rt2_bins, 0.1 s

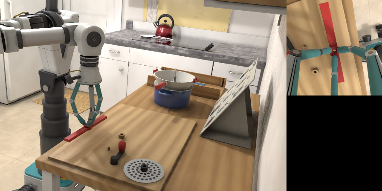R 407 -374 81, 0 0 -100, -68 74 0, 15, tips 0 -13 198, 13 7 199, -11 7 199. Base. Camera 861 -1174 531, -29 89 -35, 94 34 8

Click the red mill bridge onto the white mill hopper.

0 128 128 128 128 128 128 255 128 129 128 126 127 128 130 127 127 128 128 128
